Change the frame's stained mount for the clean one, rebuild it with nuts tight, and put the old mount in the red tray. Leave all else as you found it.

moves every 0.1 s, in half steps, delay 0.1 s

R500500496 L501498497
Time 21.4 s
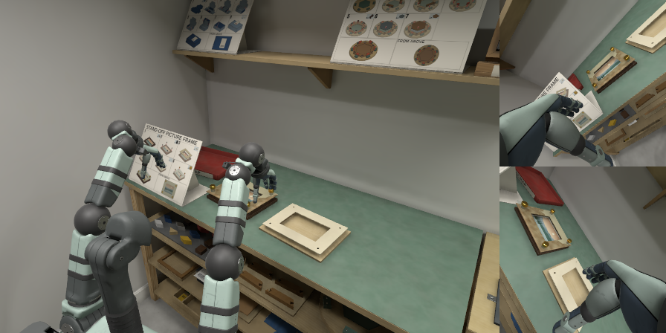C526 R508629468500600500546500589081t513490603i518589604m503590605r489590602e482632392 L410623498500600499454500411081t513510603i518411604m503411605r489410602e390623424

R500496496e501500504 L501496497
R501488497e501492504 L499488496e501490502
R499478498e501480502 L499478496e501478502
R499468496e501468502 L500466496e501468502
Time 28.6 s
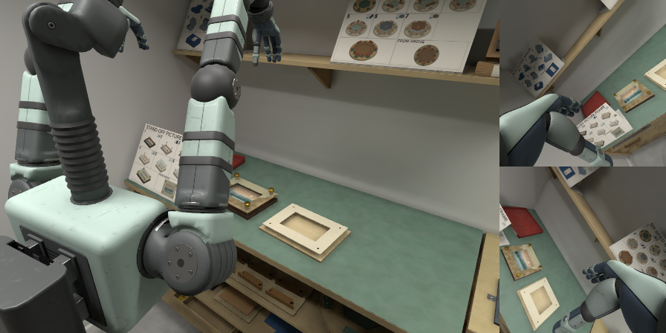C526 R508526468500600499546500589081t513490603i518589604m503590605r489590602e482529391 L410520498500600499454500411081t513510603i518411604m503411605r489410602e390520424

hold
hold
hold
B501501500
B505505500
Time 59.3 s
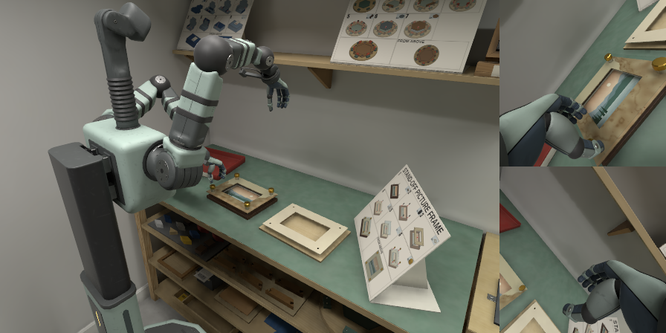C526 R517573529501600500562500579042t513512604i518566605m503567606r490567602e474520442 L457659554505600494427500431050t512492604i517430605m504429605r489429602e403562568

B499522507
B500511503
hold
hold
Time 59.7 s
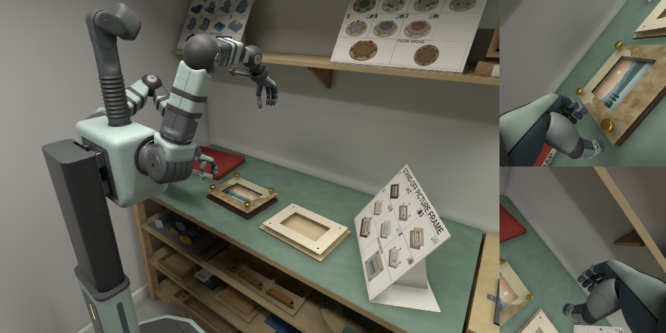C526 R513573534500600500561500579042t513512604i518566605m503567606r490567602e470520446 L452659558505600495428500430050t512492604i517430605m504429605r489429602e397562572

hold
hold
hold
hold
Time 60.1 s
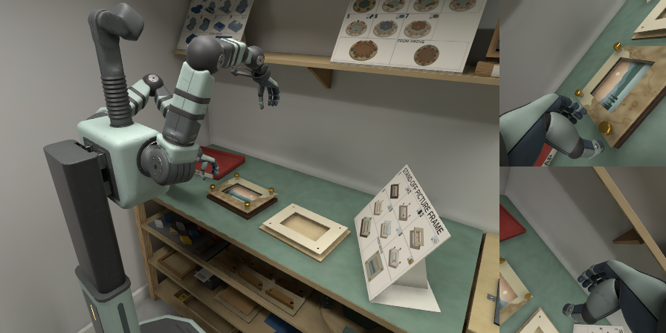C526 R513573533500600500561500579042t513512604i518566605m503567606r490567602e470520446 L453659558505600495428500431050t512492604i517430605m504429605r489429602e397562572

hold
hold
R499504496
R492524494t500496500i500504500m500503500r500503500 L500498497
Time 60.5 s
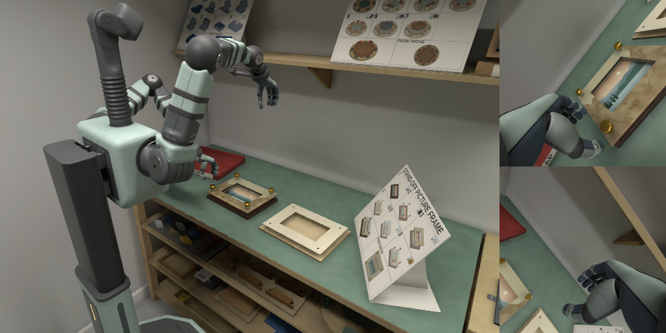C526 R513573533500600500561500579042t513512604i518566605m503567606r490567602e470520447 L452659558505600495428500431050t512492604i517430605m504429605r489429602e397562572

R485550492501500501500m500504500r500504500 L503498497
R482572489 L506500497
R481586488501502501500 L506500497
R479594486 L504498496
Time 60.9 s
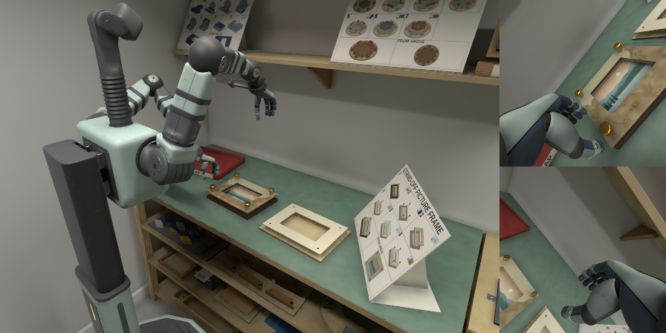C526 R510588532499600501561500579049t513509604i518570605m503571605r490571602e473521445 L454659558505600495428500431050t512492604i517430605m504429605r489429602e398562572

R476596486501502501500 L504498496
R476594486503502503500 L504498496
R476594486 L503500497
R476594486501500501500 L503500497
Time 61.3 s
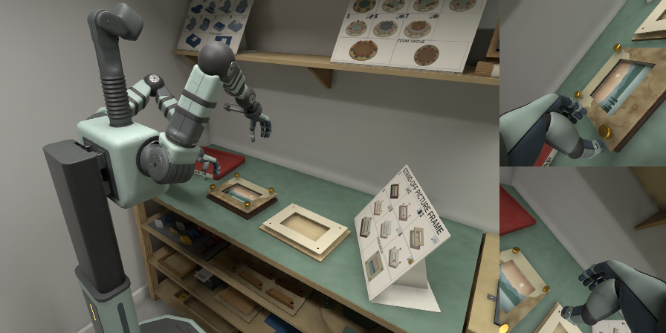C526 R505609529498600502562500578049t513509604i518570605m503571605r490571602e478524448 L455658558505600495428500430050t512492604i517430605m504429605r489429602e399562571

R478594488501500501500 L503500497
R478594488501502501500 L503498497
R475594488501502501500 L503498497
R475594488501502501500 L503498497
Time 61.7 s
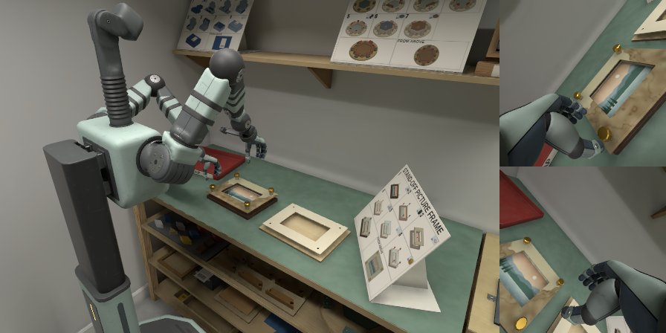C526 R500629527497600503563500578049t513509604i518570605m503571605r490571602e484529457 L456659557505600495428500431050t512492604i517430605m504429605r489429602e400562571

R478592488501500501500e538548552 L503498497500502500500
R481584488501500501500 L503500497
R482574489501502501500
R483562491501502501500 L500498497
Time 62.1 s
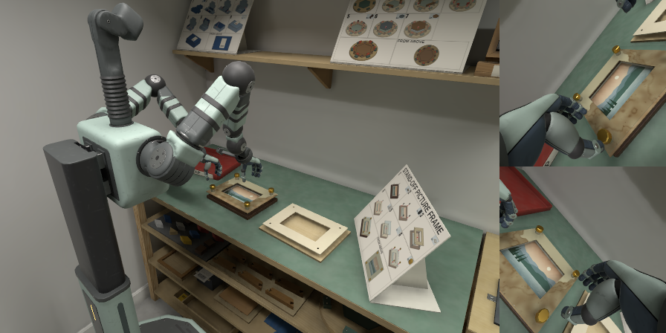C526 R496648524496600504563500577049t513509604i518570605m503571605r490571602e491539468 L457659557504600495427500431050t512492604i517430605m504429605r489429602e400562571

R485552492501500501500 L500498497
R488542492501500501500 L500498497
R492534494 L500498497
R494520497
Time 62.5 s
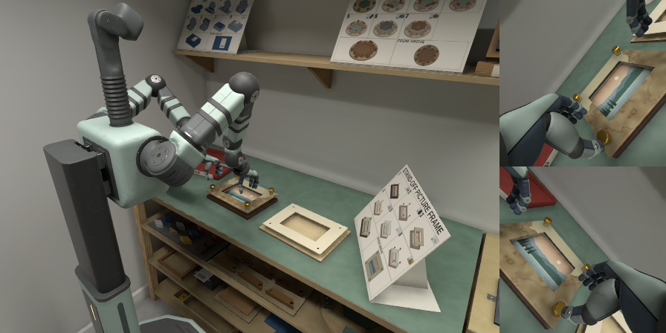C526 R494658523495600505564500577049t513509604i518570605m503571605r490571602e494546474 L457659557504600495427500431050t512492604i517430605m504429605r489429602e401562571

hold
hold
hold
L499500499
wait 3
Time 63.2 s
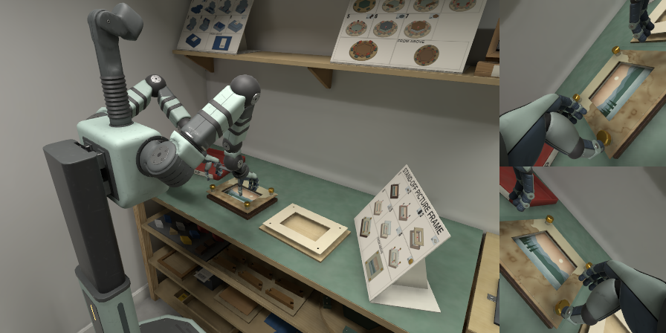C526 R494659523495600505564500577049t513509604i518570605m503571605r490571602e494547475 L457659557505600495427500431050t512492604i517430605m504429605r489429602e401562571

R495522488 L495520491
R492544480 L491540484501500499500
R495552483 L492548486
R498548491 L495544491
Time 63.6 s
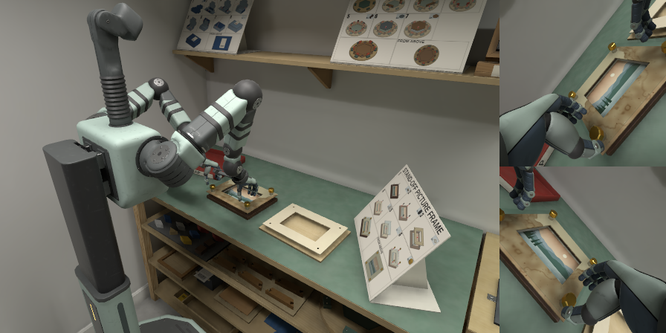C526 R493668520494600505564500577049t513509604i518570605m503571605r490571602e496553478 L456667555505600495427500431050t512492604i517430605m504429605r489429602e404567570

R496538496 L496534496
R494524497 L496524496
R494512497
L497502497
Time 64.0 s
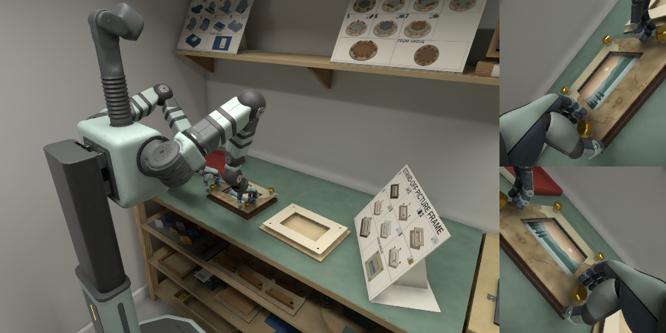C526 R493672520495600505564499577049t513509604i518570605m503571605r490571602e498559480 L456671554505600495428501431050t512492604i517430605m504429605r489429602e406571571

hold
hold
hold
R496500496m500499501 L496498498
R493496493499502501500 L493496498499502501500
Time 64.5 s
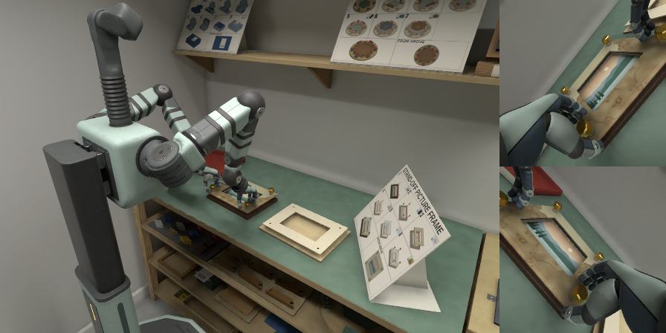C526 R493672520495600505564499577050t513508604i518570605m503571605r490571602e498559480 L456671554505600496428501431050t512492604i517430605m504429605r489429602e406571571

R491496490 L492496497
R488498490499502501500 L489496494500502500500
R476498486499510501500 L486498497501508499500
R461500481500516500500 L483498502500516500500
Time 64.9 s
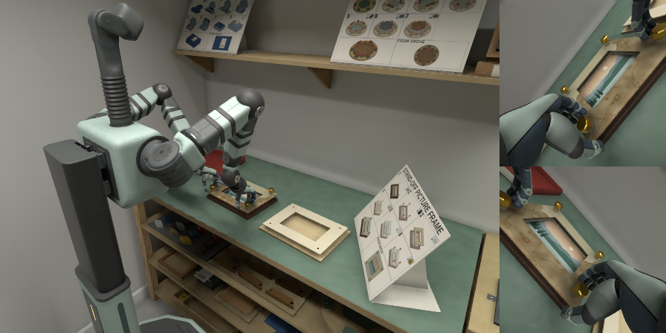C526 R490671518495600505567500575051t513508604i518570605m503574606r490571602e496558482 L454671554505600495425500434050t512492604i517430605m504429605r489429602e404571572

R451500480500520500500 L480498508500520500500e449506531
R446500482499522501500m501492499 L480498511499522499500e444508530
R441500481499522501500m501490499 L476500506499522499500e447504525
R437500476499520501500m501488499 L472498499500520500500e451504521
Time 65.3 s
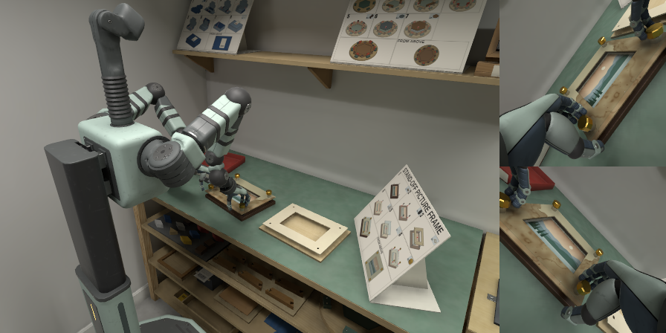C526 R481671515496600506577500564053t513508604i518571605m504577606r489573602e482560495 L450671556504600494416500446050t512492604i517430605m504429605r489429602e393571577

R442500469r501497500e442528546 L462498486
R450500467500500500500m499489498e471534530 L455498468500500500500
R470500468500490500500m499493498r501499500e504532510 L458500457500490500500i500501500m500502500
R488500470500484500500e523520495 L465500453501482501500m500503500
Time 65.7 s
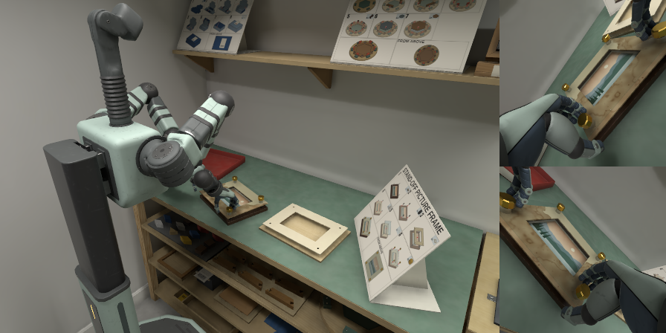C526 R471671509495600505577500564048t513508604i518570605m504568605r490571602e474566502 L441671550504600494416501446052t512492604i518428605m503427605r489429602e391572579

R504500475500480500500 L475500452501480501500
R508500479500480500500 L479500454500478500500i500502500m500505500
R508500482500480500500m499499500 L482498454499478501500
R509498486500480500500m499501500 L485498457500480500500i500503500m500507499
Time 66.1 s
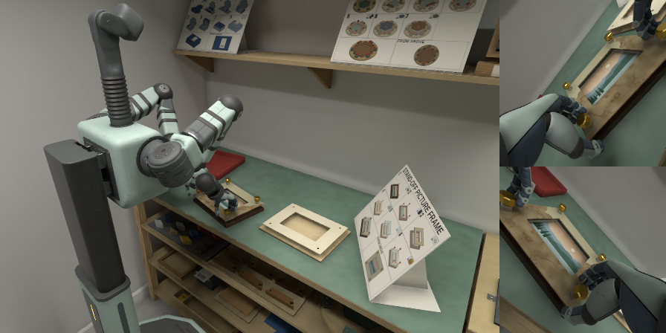C526 R473672505495600504568501574047t513508604i518570605m503565604r490571602e484567497 L437671543504600495424500435053t512492604i518428605m503425606r489429602e412570565

R510496496503488500500m500504501 L497496476m501508499
R511494506501496499500m500505501 L507496496501496501500i500504500m501509499
R511494509495498494500 L506496516504498504500i500501500m501508499
R512496508491500490500 L499496523510498507500i500499500
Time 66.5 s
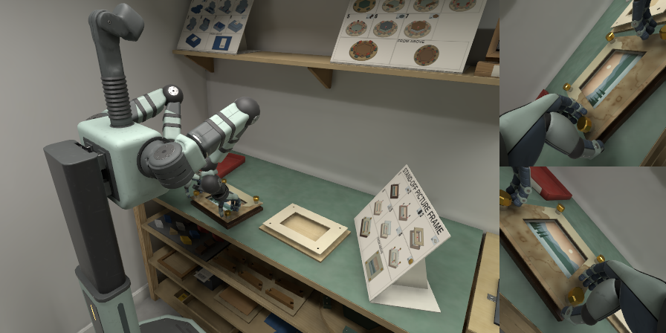C526 R476671505496600503563500577049t513508604i518570605m503570605r490571602e493565488 L438670541503600496428500431048t512492604i518431605m503432605r489429602e418569559

R508498503 L498496515508500506500m500501500
R503498500 Lm500496500
hold
Lm500496500
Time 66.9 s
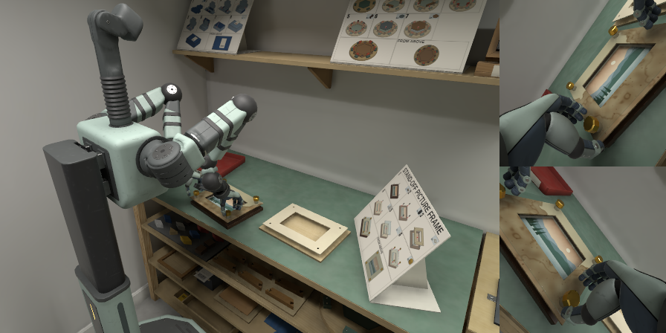C526 R478671506499600500564500577049t513508604i518570605m503570605r490571602e492564489 L438670544500600500428500431049t512492604i518430605m503431605r489429602e419568558

R497498497499500499500
hold
hold
R497500500
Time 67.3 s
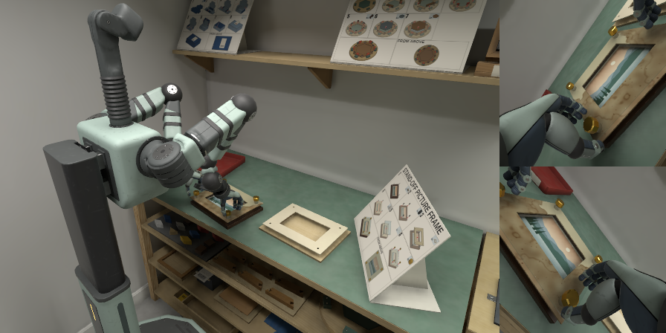C526 R478671506500600500563500577049t513508604i518570605m503570605r490571602e491564490 L437670544500600500428500431050t512492604i518430605m503429605r489429602e419568558

hold
R496500496
R488498490 L501500499
R484498485 L503500500
R486498488
